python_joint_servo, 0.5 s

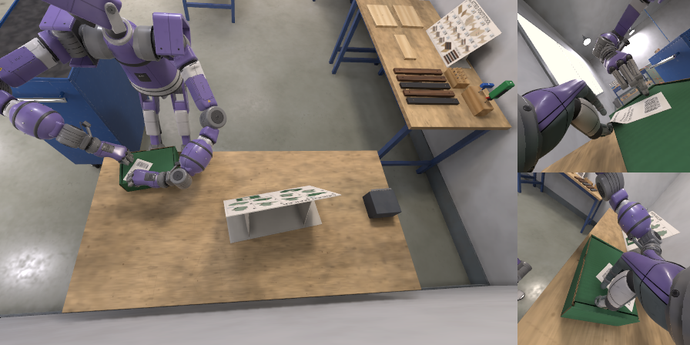R joints 112 48 -111 114 98 -33 -30, 407 -52 97, 1 5 -100, 8 100 5, 9, tips 15 30 125, 16 63 126, 6 44 74, -10 40 66. L joints 70 30 -56 68 135 -62 -93, 510 0 100, -2 -69 -73, 2 72 -69, 10, tips 15 -29 125, 15 -66 126, 6 -44 74, -10 -40 66. Torso joints 445. Base. Camera 934 433 1039, -44 9 -89, 4 100 8
right.servo_j([1.961, 0.838, -1.942, 1.998, 1.715, -0.577, -0.515])
right.gripper.move(0.009)
right.move_thumb(0.015, 0.030, 0.125)
right.move_index(0.016, 0.063, 0.126)
right.move_middle(0.006, 0.044, 0.074)
right.move_ring(-0.010, 0.040, 0.066)
left.servo_j([1.218, 0.521, -0.975, 1.193, 2.362, -1.080, -1.620])
left.gripper.move(0.010)
left.move_thumb(0.015, -0.029, 0.125)
left.move_index(0.015, -0.066, 0.126)
left.move_middle(0.006, -0.044, 0.074)
left.move_ring(-0.010, -0.040, 0.066)
torso.move(0.445)
base.move(0.000, 0.000, 0.000)

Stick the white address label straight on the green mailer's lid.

right.servo_j([1.948, 0.837, -1.944, 1.991, 1.715, -0.565, -0.527])
right.gripper.move(0.006)
right.move_thumb(0.014, 0.032, 0.124)
right.move_index(0.015, 0.064, 0.126)
right.move_middle(0.006, 0.043, 0.073)
left.servo_j([1.312, 0.591, -1.088, 1.368, 2.206, -0.963, -1.398])
